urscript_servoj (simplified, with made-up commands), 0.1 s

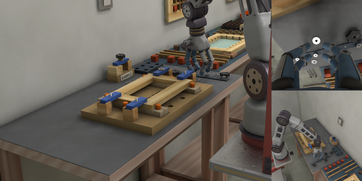R joints 33 18 118 -10 42 -11, 683 -279 16, -3 -12 -99, 97 -25 0, 31, tips 19 -24 146, 18 23 146, -18 24 146, -18 -23 147. Torso joints 324. Base. Camera -60 1215 531, 55 -77 -34, -82 -57 -5
servoj([0.5784, 0.3080, 2.0672, -0.1708, 0.7362, -0.1964])
rq_move(192)
set_thumb([0.019, -0.024, 0.146])
set_index([0.018, 0.023, 0.146])
set_middle([-0.018, 0.024, 0.146])
set_ring([-0.018, -0.023, 0.147])
set_torso([0.324])
set_base([0.000, 0.000, 0.0000])

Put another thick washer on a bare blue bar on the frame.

servoj([0.5787, 0.3233, 2.0807, -0.1767, 0.7075, -0.1891])
rq_move(207)
set_thumb([0.019, -0.021, 0.146])
set_index([0.018, 0.018, 0.145])
set_middle([-0.018, 0.018, 0.145])
set_ring([-0.018, -0.017, 0.146])
